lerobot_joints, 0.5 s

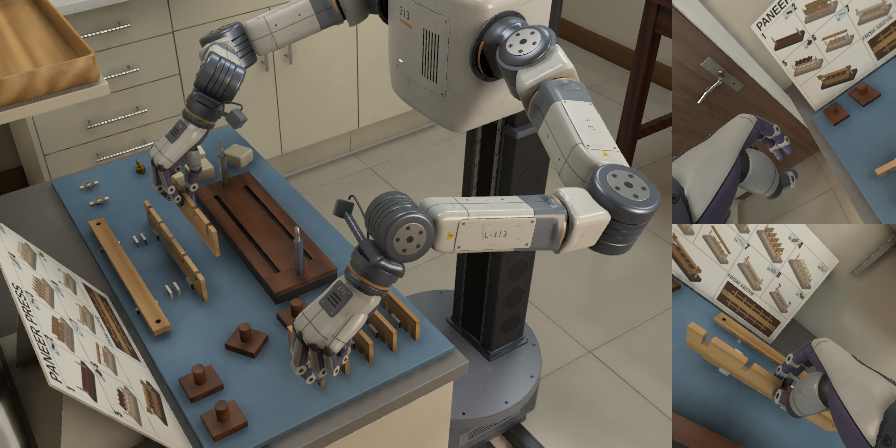R joints 69 23 -65 97 38 -91 62, 612 -47 953, 1 0 -100, 100 0 1, 2, tips 15 37 124, 24 55 126, 6 55 125, -9 41 57, -21 40 52. L joints 61 68 -51 89 69 -66 17, 610 455 974, 0 0 -100, -100 0 0, 20, tips 15 -29 124, 24 -64 125, 6 -64 125, -9 -40 66, -21 -39 60. Torso joints 665. Base. Camera 951 1096 1758, -39 -69 -60, -86 52 -3
{"right_j1.pos": 68.7, "right_j2.pos": 22.6, "right_j3.pos": -65.4, "right_j4.pos": 97.4, "right_j5.pos": 37.6, "right_j6.pos": -91.2, "right_j7.pos": 62.0, "right_grip.pos": 2, "right_thumb_x.pos": 15.0, "right_thumb_y.pos": 37.4, "right_thumb_z.pos": 123.5, "right_index_x.pos": 24.0, "right_index_y.pos": 54.6, "right_index_z.pos": 125.5, "right_middle_x.pos": 5.9, "right_middle_y.pos": 54.8, "right_middle_z.pos": 125.1, "right_ring_x.pos": -9.5, "right_ring_y.pos": 40.6, "right_ring_z.pos": 57.5, "right_little_x.pos": -21.3, "right_little_y.pos": 40.2, "right_little_z.pos": 52.5, "left_j1.pos": 60.9, "left_j2.pos": 68.4, "left_j3.pos": -50.8, "left_j4.pos": 88.7, "left_j5.pos": 69.1, "left_j6.pos": -65.9, "left_j7.pos": 16.8, "left_grip.pos": 21, "left_thumb_x.pos": 15.1, "left_thumb_y.pos": -28.8, "left_thumb_z.pos": 124.4, "left_index_x.pos": 23.8, "left_index_y.pos": -63.8, "left_index_z.pos": 125.1, "left_middle_x.pos": 5.8, "left_middle_y.pos": -63.8, "left_middle_z.pos": 125.4, "left_ring_x.pos": -9.5, "left_ring_y.pos": -40.1, "left_ring_z.pos": 66.3, "left_little_x.pos": -20.8, "left_little_y.pos": -39.0, "left_little_z.pos": 59.8, "t1.pos": 665.5, "forward.pos": 0.0, "left.pos": 0.0, "turn_left.pos": 0.0}

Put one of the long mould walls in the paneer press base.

{"right_j1.pos": 74.8, "right_j2.pos": 24.0, "right_j3.pos": -69.1, "right_j4.pos": 121.2, "right_j5.pos": 46.3, "right_j6.pos": -108.2, "right_j7.pos": 81.7, "right_grip.pos": 0, "right_thumb_x.pos": 16.0, "right_thumb_y.pos": 47.0, "right_thumb_z.pos": 120.1, "right_index_x.pos": 22.4, "right_index_y.pos": 49.5, "right_index_z.pos": 123.4, "right_middle_x.pos": 6.3, "right_middle_y.pos": 50.5, "right_middle_z.pos": 122.9, "right_ring_x.pos": -10.1, "right_ring_y.pos": 42.2, "right_ring_z.pos": 55.9, "right_little_x.pos": -21.6, "right_little_y.pos": 41.9, "right_little_z.pos": 50.8, "left_j1.pos": 61.0, "left_j2.pos": 68.5, "left_j3.pos": -50.8, "left_j4.pos": 88.8, "left_j5.pos": 69.0, "left_j6.pos": -65.9, "left_j7.pos": 16.8, "left_grip.pos": 21, "left_thumb_x.pos": 15.1, "left_thumb_y.pos": -28.3, "left_thumb_z.pos": 124.5, "left_index_x.pos": 23.8, "left_index_y.pos": -64.4, "left_index_z.pos": 125.2, "left_middle_x.pos": 5.8, "left_middle_y.pos": -64.0, "left_middle_z.pos": 125.5, "left_ring_x.pos": -9.5, "left_ring_y.pos": -40.0, "left_ring_z.pos": 66.2, "left_little_x.pos": -20.4, "left_little_y.pos": -39.0, "left_little_z.pos": 59.8, "t1.pos": 665.0, "forward.pos": 0.0, "left.pos": 0.0, "turn_left.pos": 0.0}
